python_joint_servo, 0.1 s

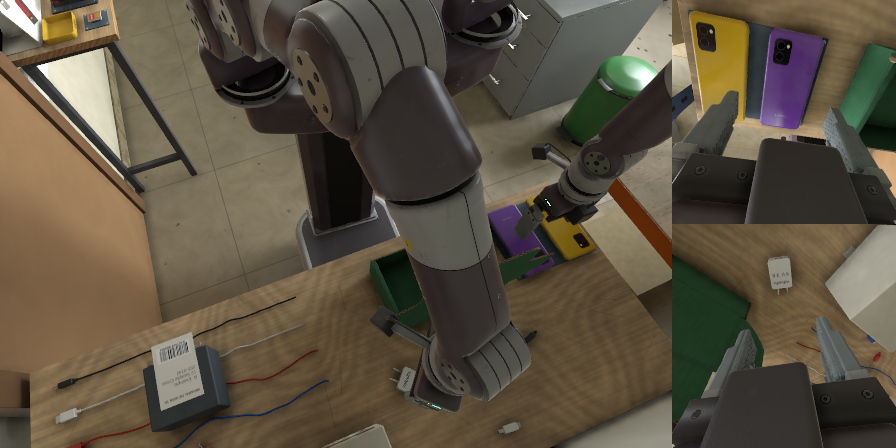R joints -15 56 8 75 -3 44 -34, 527 -72 1029, -5 -5 -100, 78 -62 -1, 68. L joints 18 41 35 107 -1 -4 -14, 338 279 935, 1 0 -100, 6 -100 0, 94. Torso joints 885. Base. Camera 553 -192 1629, -43 10 -90, 29 96 -3
right.servo_j([-0.263, 0.981, 0.135, 1.316, -0.056, 0.770, -0.596])
right.gripper.move(0.068)
left.servo_j([0.314, 0.723, 0.608, 1.865, -0.014, -0.069, -0.237])
left.gripper.move(0.094)
torso.move(0.885)
base.move(0.000, 0.000, 0.000)

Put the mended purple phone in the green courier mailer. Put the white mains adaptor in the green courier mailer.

right.servo_j([-0.272, 1.116, 0.145, 1.216, -0.064, 0.715, -0.640])
left.servo_j([0.311, 0.724, 0.607, 1.863, -0.011, -0.066, -0.238])
